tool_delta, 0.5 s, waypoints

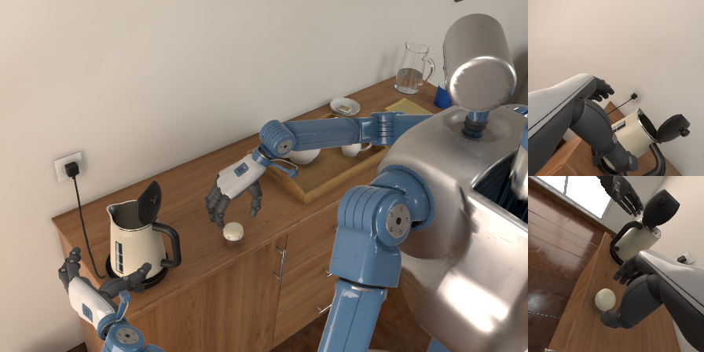R -3 1127 1169, -1 100 0, -89 -1 -45, 86, tips 21 13 177, 30 120 178, 6 120 178, -18 121 173, -39 124 156. L -308 1040 898, 17 17 97, 99 1 -17, 136, tips 22 25 170, 29 -157 172, 5 -159 173, -18 -158 168, -40 -155 141. Camera 2039, 4 64 77, 100 -7 0

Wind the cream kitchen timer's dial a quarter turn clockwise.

R496499546500500500490t500507500i500494500m500493500r500493500l500494500 L500500500t500501500i500500500m500500500r500500500l500498499
